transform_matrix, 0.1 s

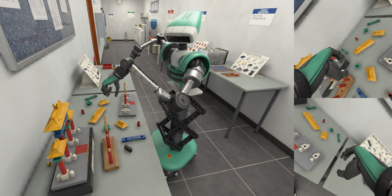R 417 -299 225, 1 0 -100, 100 8 1, 41, tips 15 19 124, 24 75 125, 6 75 125, -10 40 66, -21 39 59. L 562 232 274, 0 1 -100, -93 37 0, 32, tips 15 -23 124, 24 -70 126, 6 -71 125, -10 -40 66, -21 -39 59. Base. Camera 536 983 672, -21 -84 -50, -97 22 3
right matrix: -0.079 0.997 0.005 0.417 0.997 0.079 0.002 -0.299 0.002 0.005 -1.000 0.225; gripper: 0.041; thumb: 0.015 0.019 0.124; index: 0.024 0.075 0.125; middle: 0.006 0.075 0.125; ring: -0.010 0.040 0.066; little: -0.021 0.039 0.059
left matrix: -0.372 -0.928 0.001 0.562 -0.928 0.372 0.006 0.232 -0.006 0.002 -1.000 0.274; gripper: 0.032; thumb: 0.015 -0.023 0.124; index: 0.024 -0.070 0.126; middle: 0.006 -0.071 0.125; ring: -0.010 -0.040 0.066; little: -0.021 -0.039 0.059
base: 0.000 0.000 0.000

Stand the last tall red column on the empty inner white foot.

right matrix: -0.079 0.997 0.005 0.417 0.997 0.079 0.002 -0.299 0.001 0.005 -1.000 0.225; thumb: 0.015 0.018 0.124; index: 0.024 0.074 0.125; ring: -0.010 0.040 0.065; little: -0.022 0.040 0.059
left matrix: -0.389 -0.921 0.001 0.582 -0.921 0.389 0.006 0.286 -0.006 0.002 -1.000 0.272; ring: -0.010 -0.041 0.065
